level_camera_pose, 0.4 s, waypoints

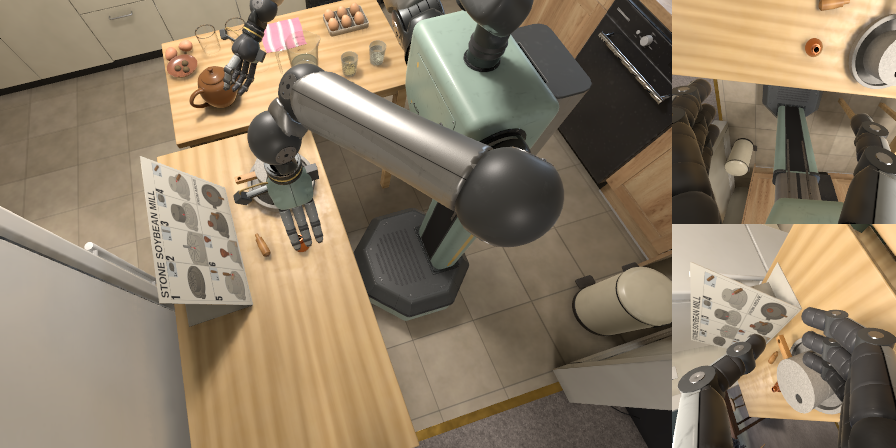R -343 812 823, -50 61 -61, 16 76 63, 33, tips 0 -26 145, 23 24 147, 0 24 147, -23 25 146. L -102 654 324, 0 100 0, -32 0 95, 125, tips 0 73 145, 23 -71 147, 0 -71 147, -23 -71 147. Base. Camera 1065, -3 91 41, 100 4 0
R414703456450561439516576563033t500500500i500500500m500500500r500500500 L474664331500600500468500595125t500500500i500500500m500500500r500500500 B500500500

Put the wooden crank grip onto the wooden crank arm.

L468675334501600500444501583097t500486500i500516500m500516500r500516500
